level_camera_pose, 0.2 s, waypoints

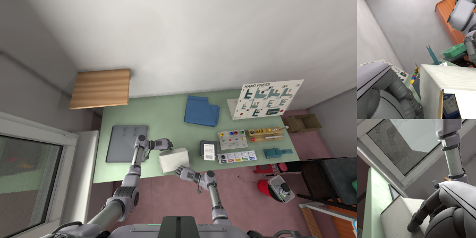R -5 931 -39, -55 77 32, -78 -62 14, 5, tips 15 32 124, 22 61 126, 5 44 74, -11 40 66, -27 37 59. L -56 902 114, 55 83 -7, -83 53 -18, 0, tips 21 -44 80, 20 -47 124, 5 -43 74, -11 -40 66, -27 -38 59. Base. Head 0 69. Camera 985, 0 93 36, 100 0 0
R499733240445577532422438514005t500500500i500500500m500500500r500500500l500500500 L486725278555583493417553482000t500500500i500500500m500500500r500500500l500500500 B500500500 E500500

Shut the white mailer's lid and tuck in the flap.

R499733241445577532422438514007i500504500r500501499 L486725276555583490417553482000t500500501i500495502
